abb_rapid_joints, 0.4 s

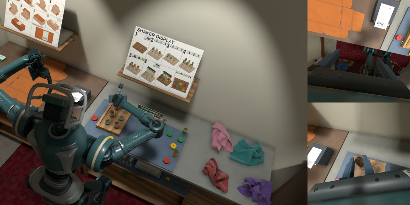R joints 92 36 -96 111 -128 56 59, 539 -43 177, 62 34 -71, 48 -88 0, 25. L joints 113 79 -82 117 -71 115 -137, 332 361 302, 0 0 -100, 0 -100 0, 110. Torso joints 331. Base. Camera -507 -572 1566, 62 16 -77, 39 -91 12
T_ROB_R: MoveAbsJ [92.1,36.2,-96.5,110.9,-128.0,56.1,59.3], vmax, fine, tool0;
T_ROB_R: g_MoveTo 25.0;
T_ROB_L: MoveAbsJ [113.2,79.2,-82.2,117.2,-70.8,114.7,-137.4], vmax, fine, tool0;
T_ROB_L: g_MoveTo 110.0;
Set_torso [330.6];
Set_base [0.0,0.0,0.0];

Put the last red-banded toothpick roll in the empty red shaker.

T_ROB_R: MoveAbsJ [87.2,35.6,-97.7,109.7,-134.1,54.2,61.2], vmax, fine, tool0;
T_ROB_R: g_MoveTo 19.1;
Set_base [-0.2,-0.2,0.0];
